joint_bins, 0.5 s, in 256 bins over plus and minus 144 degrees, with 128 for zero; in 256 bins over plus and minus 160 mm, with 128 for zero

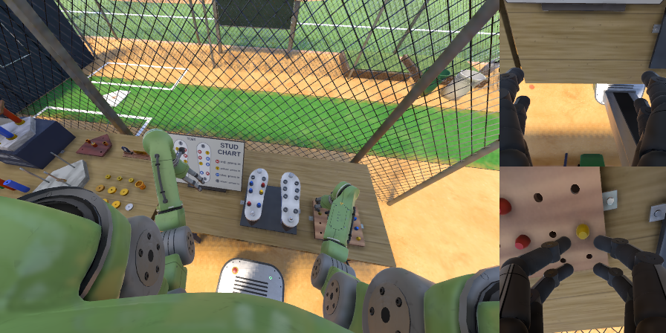R joints 17 3 7 82 150 102 50, 482 -314 68, 14 -2 -99, 16 99 0, 25, tips 18 -20 147, 18 20 146, -18 20 146, -18 -20 146. L joints 26 -31 77 70 68 -158 133, 397 351 286, 0 0 -100, 0 -100 0, 126, tips 18 74 147, 18 -74 147, -18 -74 147, -18 74 147. Torso joints 822. Base. Camera 104 12 917, 56 10 -83, 18 -98 0

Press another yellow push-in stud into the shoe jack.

128 128 128 128 128 128 128 50 128 128 128 128 128 128 128 128 128 128 128 128 128 128 128 128 128 128 128 255 128 128 128 128 128 128 128 128 128 128 128 128 128 128 128 128
